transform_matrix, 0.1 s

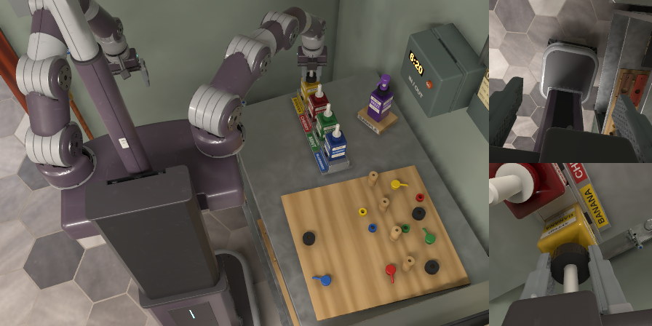R 459 -538 154, 0 0 -100, 25 97 0, 36. L 411 47 335, 0 0 -100, 0 -100 0, 94. Base. Camera -714 -186 1511, 54 -4 -84, -19 -98 -8
right matrix: -0.967 0.255 -0.002 0.459 0.255 0.967 0.004 -0.538 0.003 0.004 -1.000 0.154; gripper: 0.036
left matrix: 1.000 0.000 -0.002 0.411 0.000 -1.000 0.002 0.047 -0.002 -0.002 -1.000 0.335; gripper: 0.094
base: 0.000 0.000 0.000

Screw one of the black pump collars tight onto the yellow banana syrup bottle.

right matrix: -0.967 0.254 -0.003 0.459 0.254 0.967 0.005 -0.538 0.004 0.004 -1.000 0.154; gripper: 0.057
left matrix: 1.000 0.000 -0.001 0.411 0.000 -1.000 0.001 0.047 -0.001 -0.001 -1.000 0.335
